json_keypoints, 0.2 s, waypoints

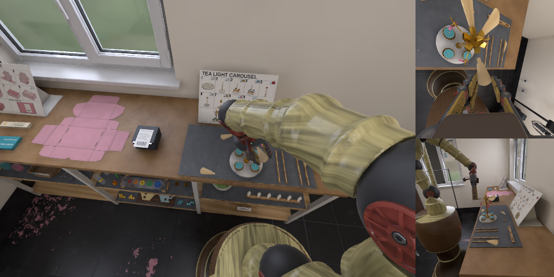R 398 -11 246, 1 -51 -86, 9 -85 51, 36. Base. Camera 47 194 865, 57 1 -82, 2 -100 0
{"arm": {"points": [397.0, 50.4, 348.7, 395.8, 12.8, 231.4, 400.6, -35.1, 260.1]}, "base": [0.0, 0.0, 0.000]}

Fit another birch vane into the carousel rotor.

{"arm": {"points": [398.1, 50.4, 349.4, 397.2, 8.9, 234.3, 401.3, -31.3, 258.4]}, "base": [0.1, -0.1, 0.000]}
